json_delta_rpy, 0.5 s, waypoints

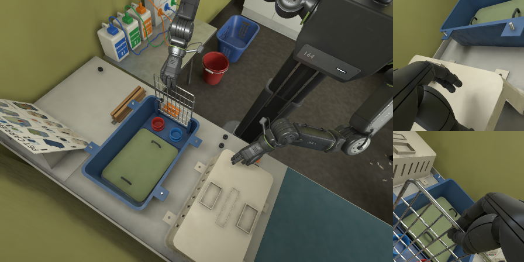R 399 -442 302, 11 6 -99, 97 20 12, 0, tips 11 42 102, 18 41 104, 4 44 105, -10 37 101, -23 41 91. L 457 -73 193, -1 -2 -100, -86 50 0, 66, tips 12 0 104, 20 -78 106, 5 -78 105, -8 -34 56, -18 -33 50. Base. Camera 813 -179 903, -44 -13 -89, -51 85 12

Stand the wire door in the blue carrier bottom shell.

{"right": {"position": {"x": -1.7, "y": 0.7, "z": -52.1}, "rotation": {"roll": -0.3, "pitch": -0.3, "yaw": 0.2}, "thumb": {"thumb_x": 6.1, "thumb_y": 25.0, "thumb_z": -16.0}, "index": {"index_x": -2.0, "index_y": -17.0, "index_z": -9.0}, "middle": {"middle_x": 0.7, "middle_y": -9.0, "middle_z": -5.7}, "ring": {"ring_x": 1.0, "ring_y": -1.7, "ring_z": -0.3}, "little": {"little_x": -0.2, "little_y": -1.8, "little_z": 0.4}}, "left": {"position": {"x": -0.2, "y": 0.3, "z": 0.0}, "grip": 0.83, "thumb": {"thumb_x": 0.0, "thumb_y": 0.1, "thumb_z": 0.0}, "middle": {"middle_x": 0.0, "middle_y": 0.1, "middle_z": 0.0}, "ring": {"ring_x": 0.0, "ring_y": -0.1, "ring_z": -0.8}, "little": {"little_x": 0.2, "little_y": 0.0, "little_z": 0.1}}, "base": {"forward": 0.0, "left": -0.1, "turn_left": 0.0}}
